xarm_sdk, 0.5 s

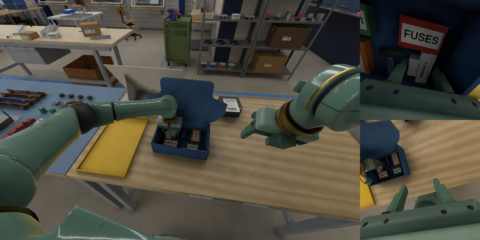R 407 -117 1120, 34 14 -93, 5 -99 -13, 60. L 539 194 870, 13 2 -99, -11 99 0, 57. Base. Head 17 46. Camera 126 23 1428, 67 20 -72, 29 -96 0
right.set_servo_cartesian([406.9, -116.6, 1120.5, -172.1, -20.3, 0.1])
right.set_gripper_position(463)
left.set_servo_cartesian([539.4, 194.3, 870.0, 179.9, 7.7, -173.9])
left.set_gripper_position(441)
base.move(0.0, 0.0, 0.0)
head.move(16.7, 45.9)

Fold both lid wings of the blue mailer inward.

right.set_servo_cartesian([433.4, -98.6, 1114.4, -164.1, -11.6, -23.0])
right.set_gripper_position(432)
left.set_servo_cartesian([517.7, 197.3, 940.2, 179.6, 8.8, -178.9])
base.move(0.0, 0.1, 0.0)
head.move(16.6, 45.9)
